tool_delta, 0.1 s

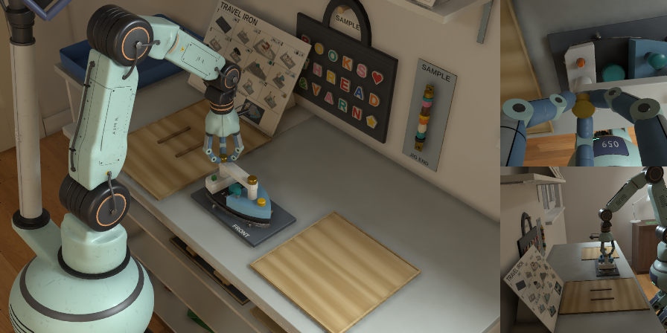R -65 1125 1463, 1 100 0, 6 0 -100, 19, tips 0 -18 146, 16 7 146, -14 10 146. Base. Camera 1261, 0 62 78, 100 0 0

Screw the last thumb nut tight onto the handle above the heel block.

R499500499500500505485t501516492i477495488m514479487
